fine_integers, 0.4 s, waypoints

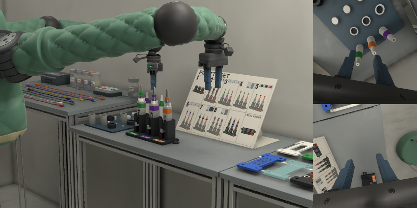R 727 -466 274, 0 0 -100, -100 -7 0, 46. L 979 165 160, 0 0 -100, 74 68 0, 36. Camera -619 -1731 591, 64 74 -20, 76 -65 0
72676,-46554,27450,-22991,21351,8,4592,97876,16482,16037,-12612,-28749,-23,3606

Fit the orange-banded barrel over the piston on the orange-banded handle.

72571,-46546,27427,-22987,21354,22,4592,99452,17802,14966,-12673,-28790,-94,3606
